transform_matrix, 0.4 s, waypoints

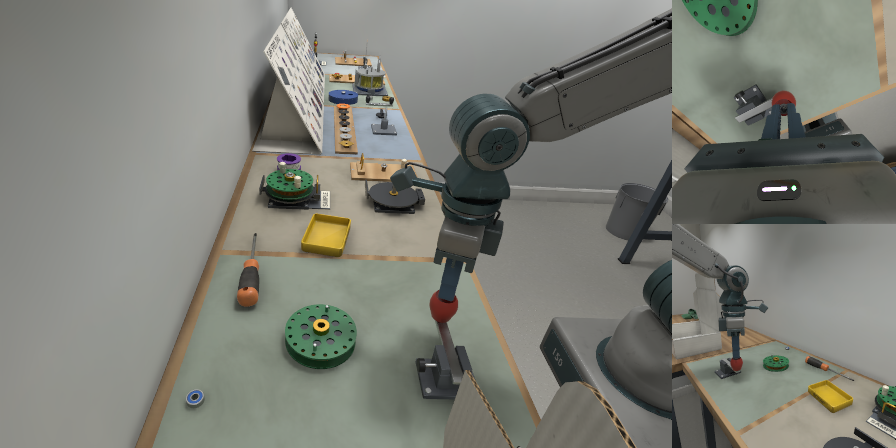R 433 0 963, -1 0 -100, -39 -92 0, 10. Camera 615 439 1348, -4 -83 -55, -100 1 6
matrix: 0.921 -0.390 -0.012 0.433 -0.390 -0.921 0.004 0.000 -0.012 0.001 -1.000 0.963; gripper: 0.010

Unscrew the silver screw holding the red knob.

matrix: 0.481 -0.877 -0.008 0.433 -0.877 -0.481 0.009 -0.001 -0.012 0.003 -1.000 0.963; gripper: 0.023
